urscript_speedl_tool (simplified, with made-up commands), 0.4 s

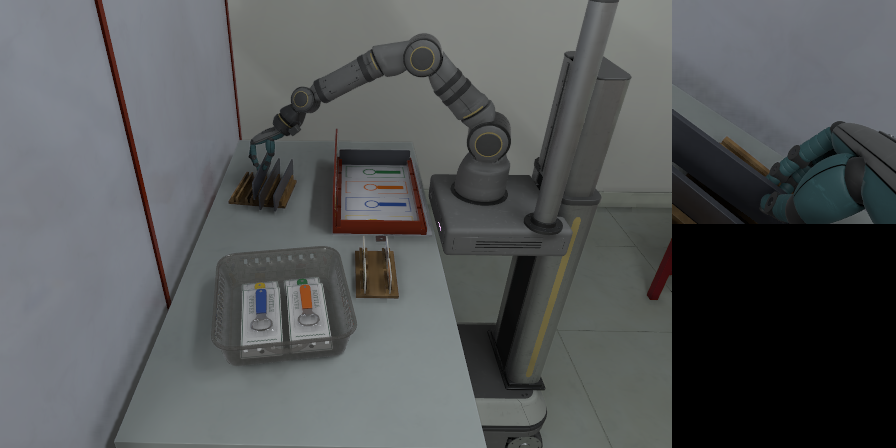R -199 649 1254, -9 98 -19, -99 -7 14, 0, tips 13 32 104, 20 45 106, 5 45 105. Base. Camera 731, 0 55 83, 100 0 0

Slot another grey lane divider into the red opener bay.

speedl(in_tool([-0.002, -0.101, -0.186, 0.11, 0.04, -0.58]), a=5)
rq_move(255)
set_thumb([0.000, 0.000, 0.000])
set_index([0.000, 0.000, 0.000])
set_middle([0.000, 0.000, 0.000])
set_base([0.000, 0.000, 0.000])
